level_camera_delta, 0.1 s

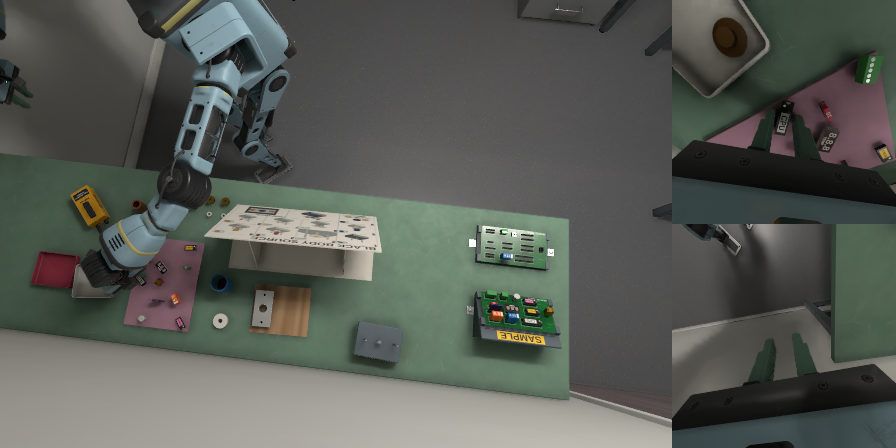R -917 1148 645, 0 100 1, -7 1 -100, 24. L -590 1276 133, 0 100 0, 76 0 66, 25. Base. Camera 1302, 0 97 23, 100 0 0

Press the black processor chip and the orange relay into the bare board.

R500500500 L500500500500500500475 B500500500
